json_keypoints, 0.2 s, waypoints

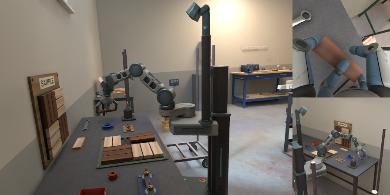R 705 -94 91, 28 -41 -87, -83 -56 0, 140, tips 0 -79 157, 41 0 158, 0 80 156, 13 0 136. Base. Camera 98 1352 467, 18 -97 -19, -98 -17 -6
{"arm": {"points": [671.7, -45.2, 195.4, 771.2, -49.9, 91.1, 638.5, -138.9, 91.0], "thumb": [0.0, -78.6, 157.5], "index": [41.2, 0.0, 157.6], "middle": [0.0, 80.1, 156.1], "ring": [12.6, 0.0, 135.9]}, "base": [0.0, 0.0, 0.000]}

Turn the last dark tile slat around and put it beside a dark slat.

{"arm": {"points": [643.4, 4.2, 217.7, 733.8, 25.7, 112.8, 645.6, -89.1, 113.2], "thumb": [0.0, -72.9, 158.4], "index": [40.9, 0.0, 157.5], "middle": [0.0, 71.5, 157.6], "ring": [12.7, 0.0, 135.9]}, "base": [0.0, 0.0, -0.001]}
